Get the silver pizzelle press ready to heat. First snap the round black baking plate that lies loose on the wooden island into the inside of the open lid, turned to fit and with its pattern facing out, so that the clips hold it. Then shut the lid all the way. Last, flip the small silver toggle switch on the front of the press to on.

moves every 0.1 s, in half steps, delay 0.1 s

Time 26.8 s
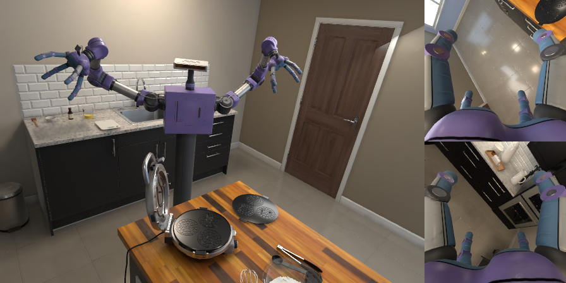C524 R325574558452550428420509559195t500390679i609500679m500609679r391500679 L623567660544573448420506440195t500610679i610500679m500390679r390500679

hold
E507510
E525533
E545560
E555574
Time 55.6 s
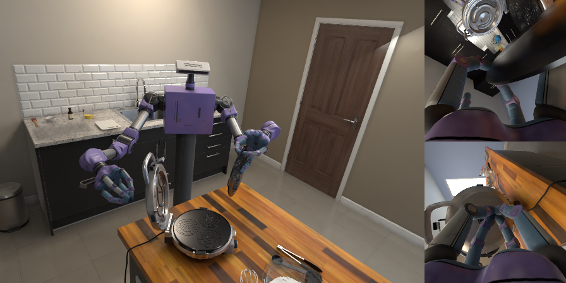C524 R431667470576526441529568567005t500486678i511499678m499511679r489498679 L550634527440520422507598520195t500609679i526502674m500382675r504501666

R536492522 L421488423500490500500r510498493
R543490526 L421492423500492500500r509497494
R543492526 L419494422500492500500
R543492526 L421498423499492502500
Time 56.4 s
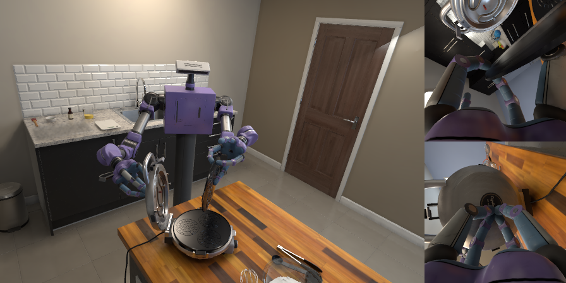C524 R448663479576526440529568567005t500486678i511499678m499511679r489498679 L517632492446518418501598521195t500609679i527502674m500382675r506501666

R545480504 L435520418499496510500
R548478500r502500498 L442518424499498510500
R546478500 L453514436500498508500
R539482500 L463510451
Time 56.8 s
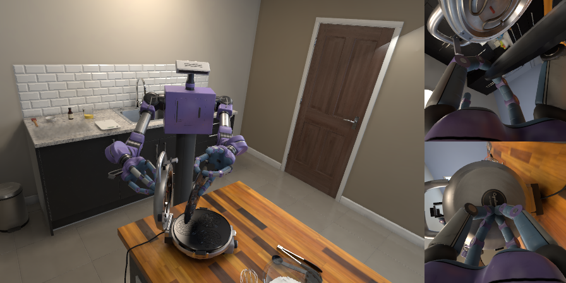C524 R457659480576526441529568567005t500486678i511499679m500511679r489498678 L504636475445514418493597521195t500609679i527502674m500382675r506501666

R527490501 L476508467499498504500
R513496499 L490504485499498502500
hold
hold
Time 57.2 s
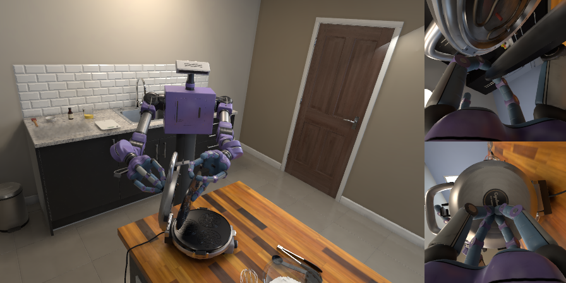C524 R462657480576526441529568567005t500486678i511499679m499511678r488498678 L500638469445513417491597521195t500609679i527502674m500382675r506501666

hold
hold
hold
hold
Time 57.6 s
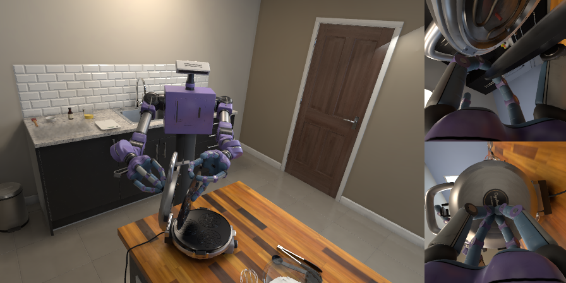C524 R462657480576526441529568567005t500486678i511499679m499511678r488498678 L500638469446513417491597521195t500609679i527502674m500382675r506501666

hold
hold
Rm499496498
hold
hold
Ri496499498
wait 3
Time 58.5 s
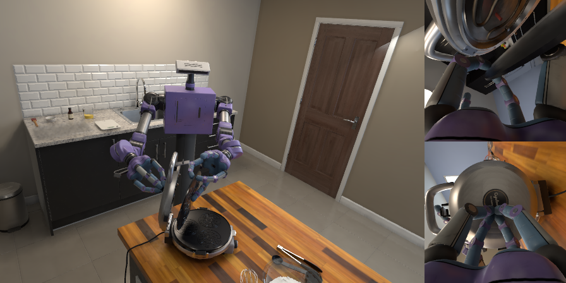C524 R462657480576526441529568567005t500486678i511498678m499511678r488498678 L500638469446513417491597521195t500609679i527502674m500382675r506501666

hold
hold
hold
hold
hold
hold
hold
hold
hold
hold
hold
hold
hold
hold
Rt500502499
Ri496500498
hold
hold
hold
hold
hold
Rr504501498
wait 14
L498498501499500502500
L491494504500502508500
L483490508500502516500
L479490509501502521500
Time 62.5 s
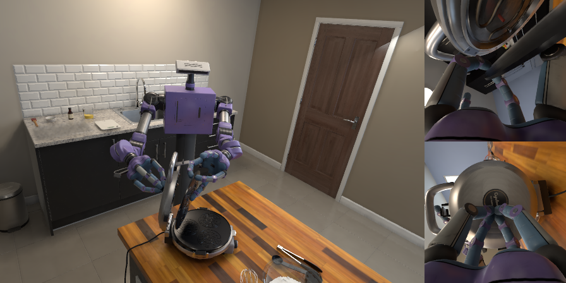C524 R462657480576526441529568567005t500486678i511498678m499511678r488498678 L499637470445511417488597521195t500609679i527502674m500382675r506501666

L476494506501504521500r501499499
Ri496499498 L475496502499504518500r502499498
L477496500498502516500r503498497
L485496502499502512500r504497496
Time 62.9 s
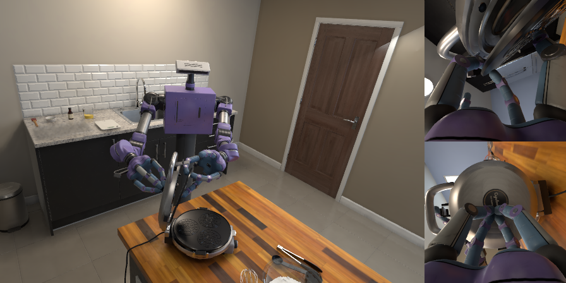C524 R462657480576526441529568567005t500486678i511498678m499510678r488498678 L493636471442503419475595521195t500610679i528502675m500382675r506501665

Lt500498501i488497494r505496496
L492496500500500506500
Rr503500498
hold
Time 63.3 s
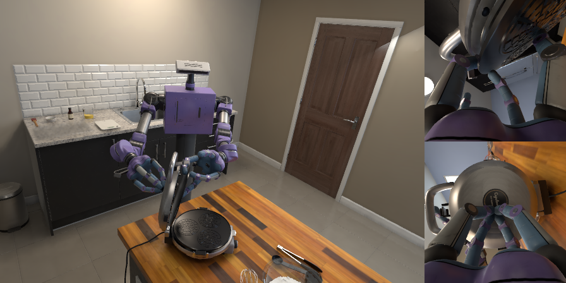C524 R462657480576526441529568567005t500486678i511498678m499510678r488498678 L493636471442503419475595521195t500610679i529502676m500382675r507499664

L496498501
hold
hold
hold
Ri496500498
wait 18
Rr504501498
hold
hold
hold
hold
hold
hold
hold
hold
hold
hold
hold
Rr504500498
hold
hold
hold
hold
hold
hold
hold
hold
L494504500
L494512500500500506500
L492518500
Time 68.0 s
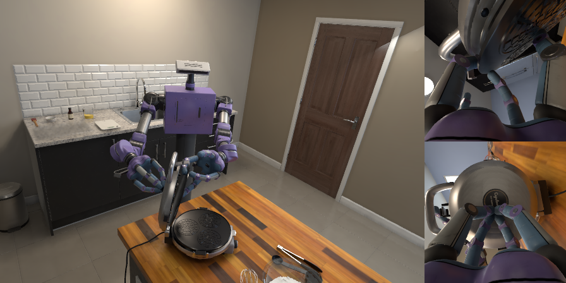C524 R462657480576526441529568567005t500486678i511498678m499510678r488498678 L493636471442503419475595521195t500610679i530502676m500382675r508498663

L494516500500500506500r499503502
L494508500r498506503
Lr497508504
Lr497508503
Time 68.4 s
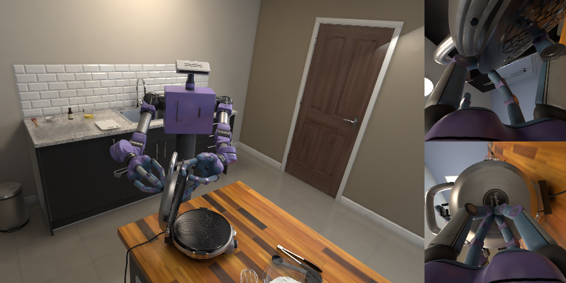C524 R462657480576526441529568567005t500486678i511498678m499510678r488498678 L492639470442503419476595521195t500610679i529502676m500382675r506500665

Lr499505501
Lr501500498
L496500501
hold
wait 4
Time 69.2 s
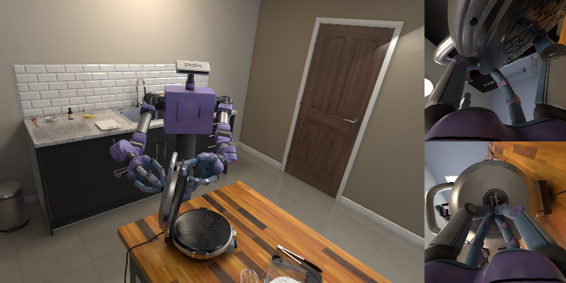C524 R462657480576526441529568567005t500486678i511498678m499510678r488498678 L492639470442504419476595521195t500610679i528502675m500382675r504504667

hold
hold
hold
hold
Rr504501498
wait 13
Li493497501r493500506
Li493495501r490500508
Li493494500r488500508
Li493493500r494500505
Li493494500r499500502
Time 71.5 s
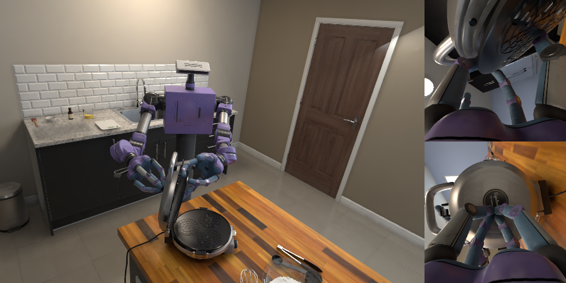C524 R462657480576526441529568567005t500486678i511498678m499510678r488498678 L492639470442503419476595521195t500609679i528499679m500382675r494504674

Li493496499r502500499
Rr504500498
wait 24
L498490501503500503500
L500480500502500499500
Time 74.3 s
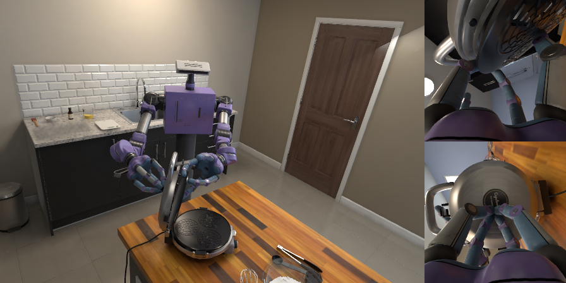C524 R462657480576526441529568567005t500486678i511498678m499510678r488498678 L492639470442502419476595520195t500610679i527496681m500382675r495504674

L502472501
L504474501502500507500i505506499r501500500
L504488501503500513500i507509500
L504502499502500517500i506505500
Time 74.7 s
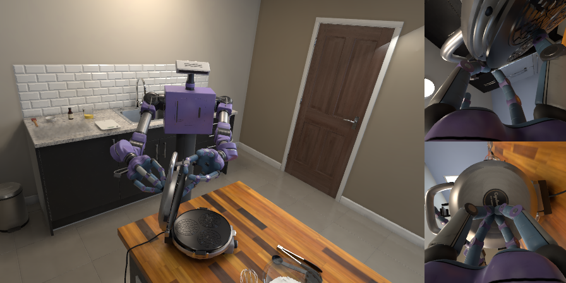C524 R462657480576526441529568567005t500486678i511498678m499510678r488498678 L492634471442504419476595521195t500609679i523496679m500382675r495504674

L504508499499500518500i501500500
L502506501499500512500
hold
hold
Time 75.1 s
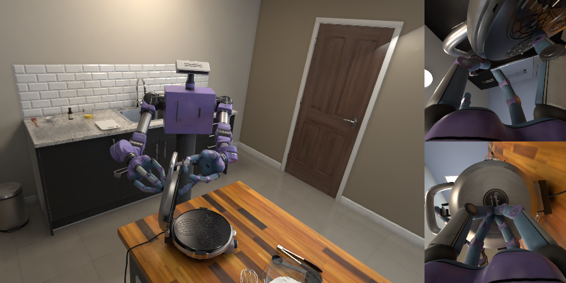C524 R462657480576526441529568567005t500486678i511498678m499510678r488498678 L493635471441498419466592522195t500608680i528501679m500382675r496504674

L500500500
hold
L500502500501500504500
L504506501499498510500
L510512509493496517500
L516522517492494521500
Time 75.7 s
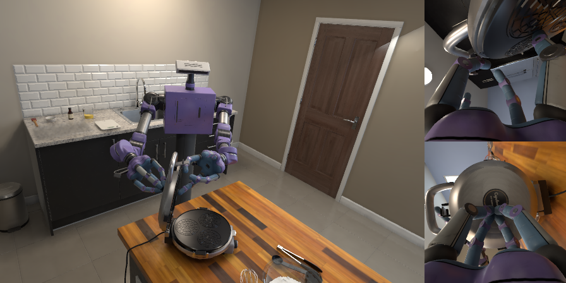C524 R462657480576526441529568567005t500486678i511498678m499510678r488498678 L493635471442495419463590521195t500608680i528500679m500382675r496504674

L517538523494492523500
Rt500503498 L510550523499494518500
L499564518510500509500
L491568512518504501500
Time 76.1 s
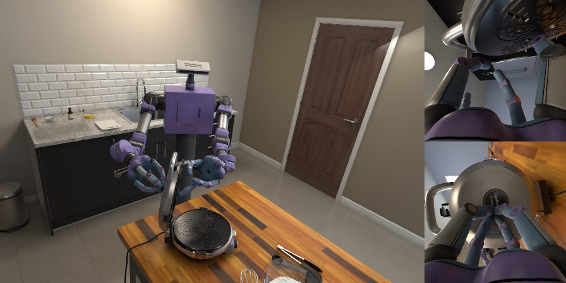C524 R462657480576526441529568567005t500486678i511498678m499510678r488498678 L497642475447485416449585517195t500608680i528500679m500382675r496504674

L485572508523506498500
Rt500503499 L485572508524506496500
L485570508526506495500
L485570508526506495500
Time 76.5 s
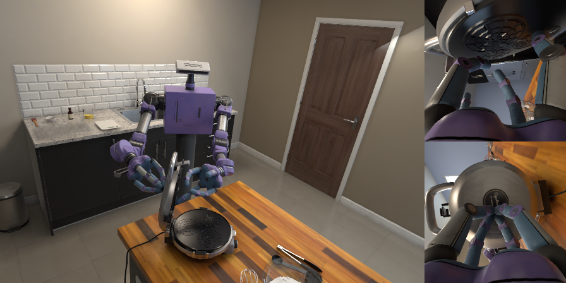C524 R462657480576526441529568567005t500486678i511498678m499510678r488498678 L494657477444498417451581531195t500607680i528500679m500382675r496504674

L484566506524506494500
L482558506520506495500
L477534502513504497500
L477516500i501501501
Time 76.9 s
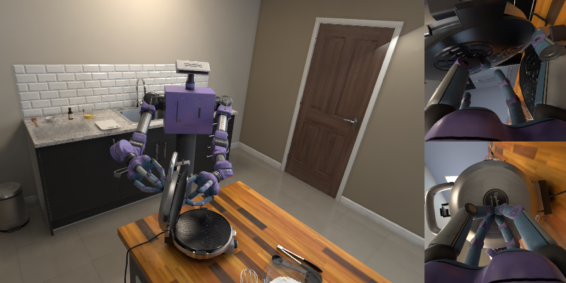C524 R462657480576526441529568567005t500486678i511498678m499510678r488498678 L491672479441514420456577547195t500608680i527500679m500382675r496504674

Li502502501
Li503502501
L500500500i502503500
Li502502500
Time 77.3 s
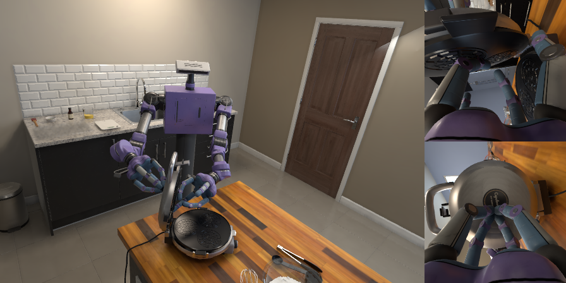C524 R462657480576526441529568567005t500486678i511498679m499510678r488498678 L488674479440516421456575549195t500608680i527500679m500382675r496504674

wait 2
Li502501501
hold
Li502500501
hold
Li501500501
Li501500501
hold
Li501500500
hold
Li501500499
Li501501499
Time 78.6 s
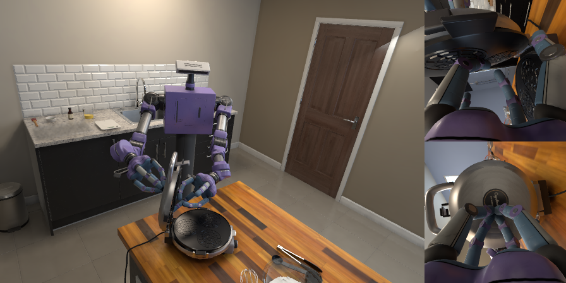C524 R462657480576526441529568567005t500486678i511498679m499510678r488498678 L488674479440516421456575549195t500608680i527500678m500382675r496504674

hold
Li502501501
Li503501502
Li504501503
Li503501503
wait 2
Li501501500
Li500501498
Li502501498
hold
Li503501499
Li503500500
Li503500502
Li501500503
Li498500502
Li498500502
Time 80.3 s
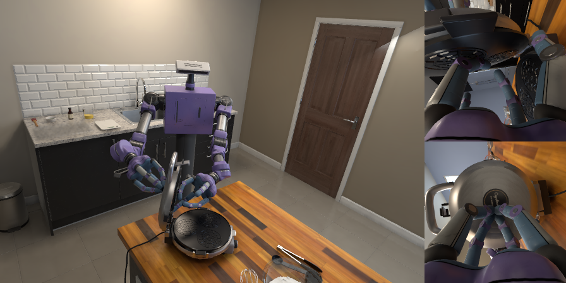C524 R462657480576526441529568567005t500486678i511498679m499510678r488498678 L488674479440516421456575549195t500608680i527500679m500382675r496504674

hold
Li500501500
Rt500502498 Li502501499
Li506501499
Li507501500
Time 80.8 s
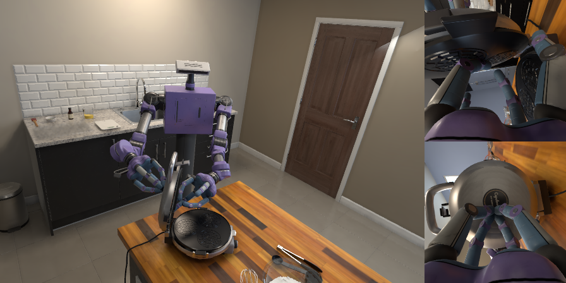C524 R462657480576526441529568567005t500486678i511498679m499510678r488498678 L488674479440516421456575549195t500608680i525500679m500382675r496504674

Li508501500
Rt500503499
Li505500502
Li503500503
Li497499502
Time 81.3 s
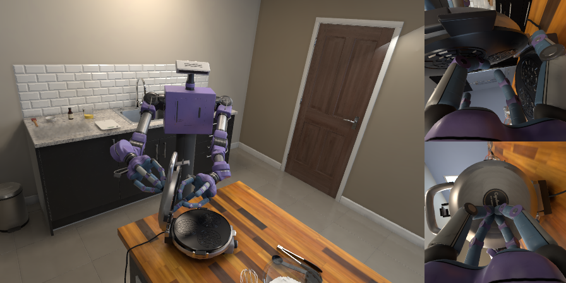C524 R462657480576526441529568567005t500486678i511498678m499510678r488498678 L488674479440516421456575549195t500608680i529500678m500382675r496504674

Li494499501
Li494499500
Li495499499
Li499500499
Li504501499
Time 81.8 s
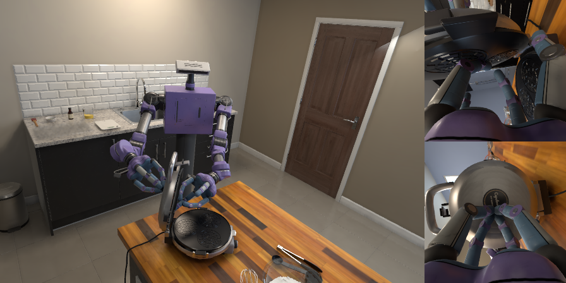C524 R462657480576526441529568567005t500486678i511498678m499510678r488498678 L488674479440516421456575549195t500608680i523499679m500382675r496504674

Li507503500
Li507503500
Li509503501
Li509502502
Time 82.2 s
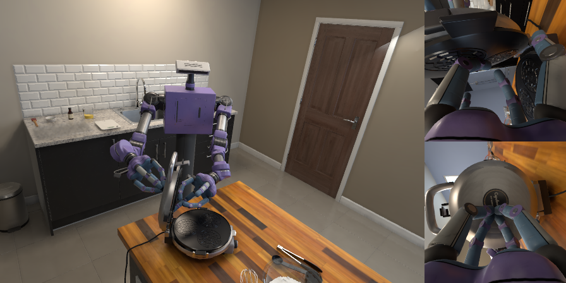C524 R462657480576526441529568567005t500486678i511498678m499510678r488498678 L488674479441516421456575549195t500608680i526501678m500382675r496504674

Li508500503
Li504499503
Li499497502
Li495496501
Li493496500
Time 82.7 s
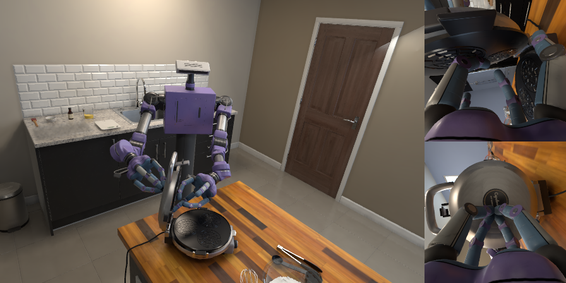C524 R462657480576526441529568567005t500486678i511498678m499510678r488498678 L488674479440516421456575549195t500608680i530501679m500382675r496504674

Li492497499
Li495500498
Li500504498
Li507507500
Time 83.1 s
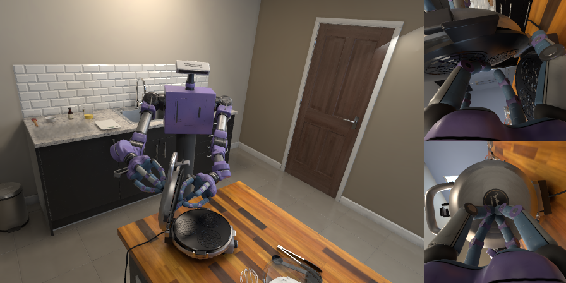C524 R462657480576526441529568567005t500486678i511498678m499510678r488498678 L488674479440516421456575549195t500608680i521496679m500382675r496504674

Li507509500
Li508508500
Li509504501
Li509498503
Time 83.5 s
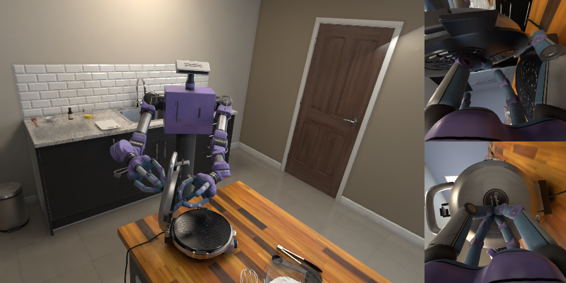C524 R462657480576526441529568567005t500486678i511498678m499510678r488498678 L488674479441516421456575549195t500608680i526505677m500382675r496504674

Li509493504
Li504489503
Li500489502
L499494498i496491501
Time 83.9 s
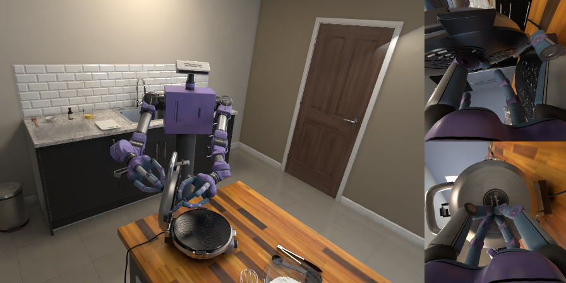C524 R462657480576526441529568567005t500486678i511498678m499510678r488498678 L488674479440516421456575549195t500608680i531499679m500382675r496504674

L499490496501500498500i492497500
L499486496i491506498
L499486498501502496500i493511496
L496488499499502496500i501511498
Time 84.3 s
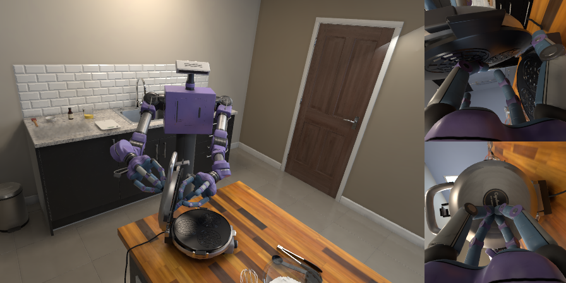C524 R462657480576526441529568567005t500486678i511498678m499510678r488498678 L488672478440517421457576549195t500608680i524493680m500382675r496504674

R502500501 L494486498499502496500i507511499
R504500501 L492488500499504496500i508509500
L488488499500504494500i510504502
R506500500 L484488500500504494500i514499506
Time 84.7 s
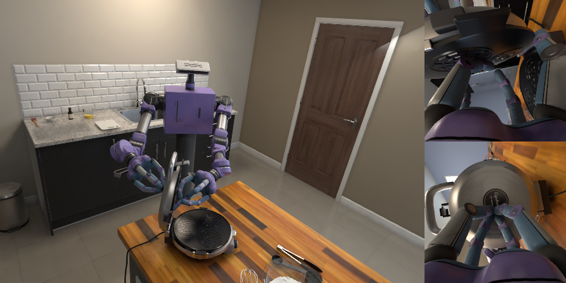C524 R462657480576526441529568567005t500486678i511498678m499510678r489497678 L487670478439519423461577550195t500611679i520505675m500382675r496504674

L482488499500504494500i515494506
Ri496500498r502501499 L482484497i516490506
R511502499 L483480495501502496500
Rr501502499 L483476495
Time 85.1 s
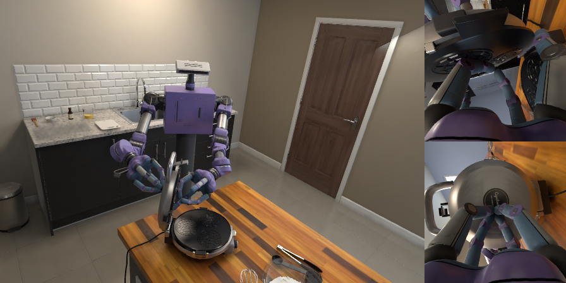C524 R461657480576526441529568567004t500486678i511498679m500509678r490497677 L486669478438521424466579550195t500610679i517502674m500382675r496504674

L483478495499500498500i514503506
Ri496500498 L483478493499500498500i515507506
Rt500502499m497498499 L484478491501500498500i515509507
Rt500502498 L483482493501500498500i515508507
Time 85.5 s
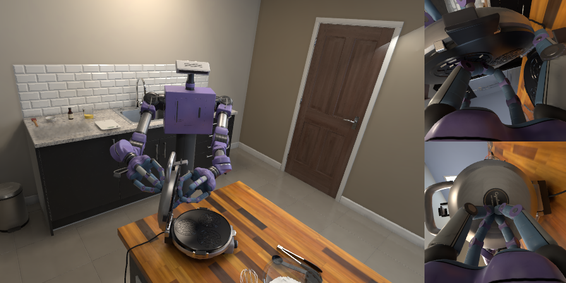C524 R461657480576526440529568567004t500485678i511497679m501509677r490497677 L485666477437522425468580551195t500611679i514500672m500382675r496504674

Rr500503500
Li515503507
Rm497499499 Li515500507
Ri496500497
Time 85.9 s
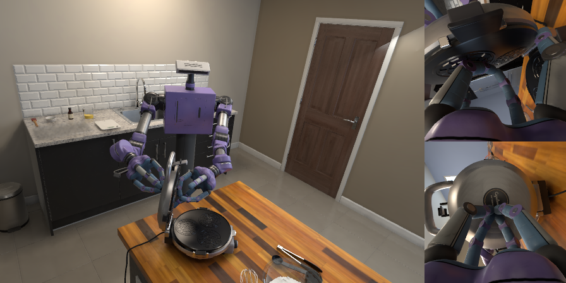C524 R461657480576526440529568567004t500485678i511497679m501509677r490497676 L485665477437523426470581551195t500614677i512502672m500382675r495505674

Rr499504500
Rt500502499i496500498
hold
Rr499504501
Rt500501499
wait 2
Ri497500498
Rr498505501
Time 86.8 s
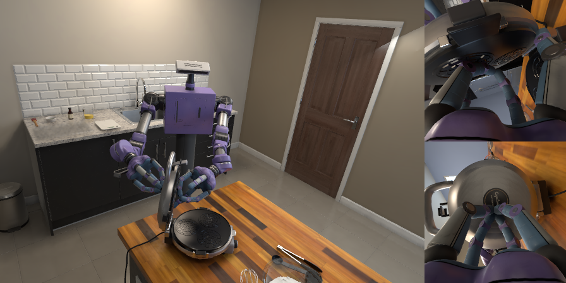C524 R461657480576526440529568567006t500484677i512496678m501509676r490497675 L485665476437524426470580551195t500612678i512500672m500382675r495504674

hold
Rm497499500
hold
hold
hold
Rt500501499m497500500
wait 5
Rr498504501
hold
hold
L483492502500498500500
R513500499m498500500 L481490501
R515502500 L479490501501498498500
Rr497504502 L477490500
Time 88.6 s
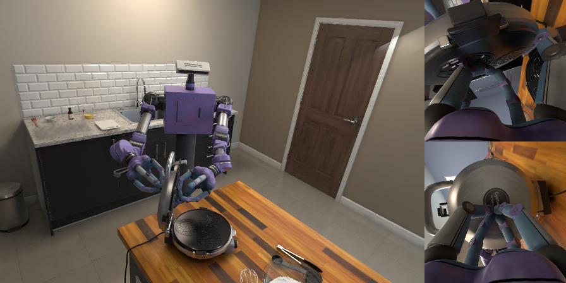C524 R461657480576526440529568567005t500484677i512496678m502509676r491497674 L484665476437524426470581551195t500612678i512500672m500382675r495504674

R517502498 L475488500499498498500
R519502499i496500498m496501501 L475488500
L473488499501498498500
R521504497 L471488499
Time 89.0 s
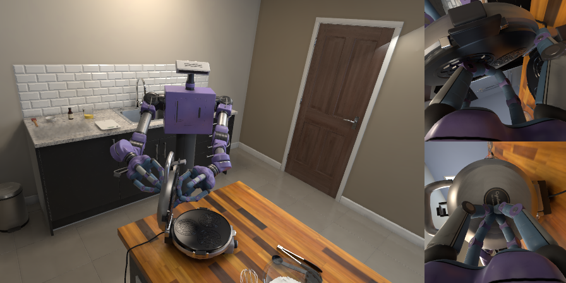C524 R461657480576526440529569567005t500483678i512495678m503508675r493496673 L484665477437525426472581551195t500613678i511500672m500382675r495504675

Ri497501498 L473488499501496498500i515500507
Rm495502501
Li515501508
Li515503508
Ri496501498m495503502r494505504 L476490498r502500499
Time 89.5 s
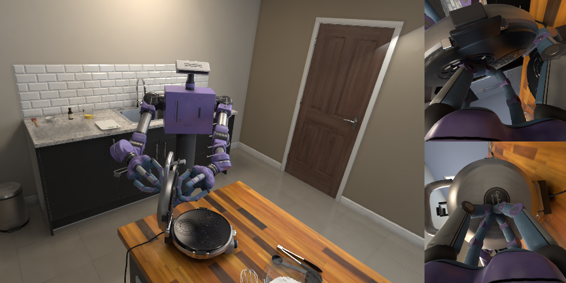C524 R461657480576525440529569567006t500482678i512495678m504508675r494496673 L483664477437525427474582551195t500613678i509499672m500382675r494504675

Li515504508
Rm496503502
Rr494506504
Ri497500498
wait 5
Rt500503499m496504502r494506504
hold
hold
hold
Rm496504502
hold
hold
hold
Rr493505504
Rm496504503
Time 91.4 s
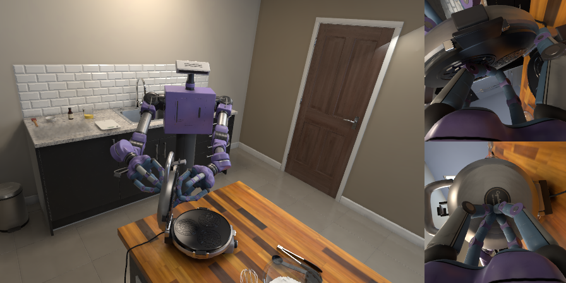C524 R462657480576525441529569567006t500482678i513494678m505508674r495496672 L483664477437525426474582551195t500613678i508499673m500382675r493505676

hold
hold
hold
hold
Rm497505503
hold
Rr493504504
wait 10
Rr493503504
hold
Rm498504503
hold
hold
hold
hold
hold
hold
hold
Rr493504504
hold
hold
hold
hold
hold
hold
hold
hold
hold
Ri497500499
Rr493505504
hold
hold
Ri497500498
hold
hold
Rr493504504
Rt500504499
hold
hold
hold
hold
hold
hold
hold
hold
Rm498504503
R519506499
R523506498 L474492497
R527506499 L471492499502496499500
R530506498 L469492498
R532508498 L465490499
